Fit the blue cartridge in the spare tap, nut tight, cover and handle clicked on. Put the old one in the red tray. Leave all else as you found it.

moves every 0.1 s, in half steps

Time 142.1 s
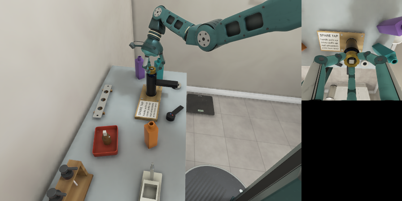C546 R500628433500600500558500582034t500475651i522513651m478513651e550566395

R502516498
R500514500
R500514500
R500512500
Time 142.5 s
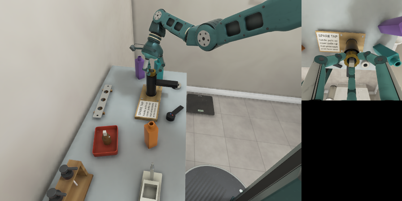C546 R500632433500600500558500582034t500475651i522513651m478513651e550565395

hold
hold
R500502500500544500500t500525487i468481478m531482479
R500502500500586500500t500523489i471482481m529484482
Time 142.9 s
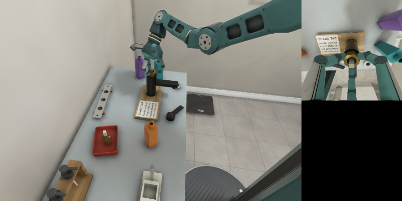C546 R500632433500600500573500568034t500475651i522513651m478513651e551568393

R500502500500606500500t500521490i473483483m527485484
R500502500500606500500t500520491i474484484m526486485
R500502500500606502500i475485485m525486486
R500504500500606502500t500515494i481488490m519490490
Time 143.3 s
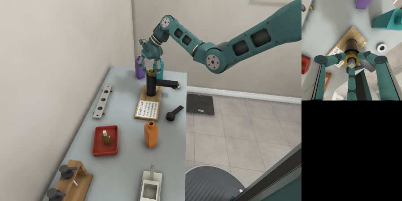C546 R500632433500600500600500499034t500474651i522513651m478513651e558580383

R500502500500608500500t500505498i493496497m507496497
R500502500500600500500t500499500i500500501m500500501
R500500500502564500500t500499500i501500500m499500500
R500498500502518500500t500499500i501501500m499501500
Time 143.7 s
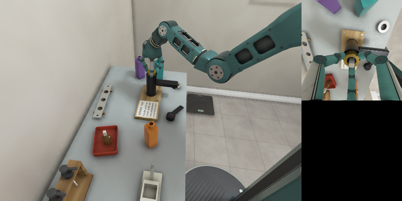C546 R500632433500600500584500446038t500472652i524514652m476514652e559584375

R500500500500460500500t500498499i501501499m499501499
R500500500500414500500t500497500i503502500m497502500
R500498502500392500500t500496500i503502500
R500498502500386500500t500498500
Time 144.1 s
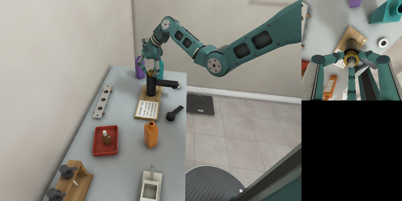C546 R500632433500600500600500503045t500469651i526515652m474515652e559581380

R500498502500386500500t500499500i502501500m498501500
R500500502500386500500t500501501i499499501m501500501
R498500502500388500500t500502501i497498501m503498501
R498498500500394502500t500503501m503498501
